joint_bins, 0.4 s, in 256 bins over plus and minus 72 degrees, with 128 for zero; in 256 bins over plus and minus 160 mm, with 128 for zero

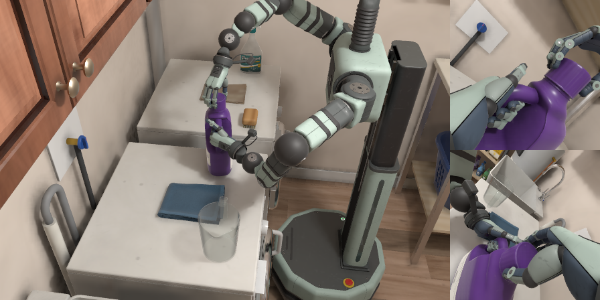R joints 122 -2 75 73 44 -26 -63, 497 153 276, -3 1 -100, 40 92 -1, 47, tips 17 11 105, 18 68 105, 3 71 105, -11 67 102. L joints 95 54 24 111 -72 4 -14, 500 162 194, 24 -96 14, -97 -25 -5, 0, tips 56 -80 67, 18 -29 56, 5 -27 48, -9 -25 44. Torso joints 768. Camera 307 1347 1068, 11 -76 -64, -99 -14 0

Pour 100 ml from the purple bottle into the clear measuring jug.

125 114 107 93 107 69 82 101 127 129 129 128 128 128 128 128 128 128 128 128 128 128 128 128 128 128 128 0 128 128 128 128 128 128 128 128 128 128 128 128 128
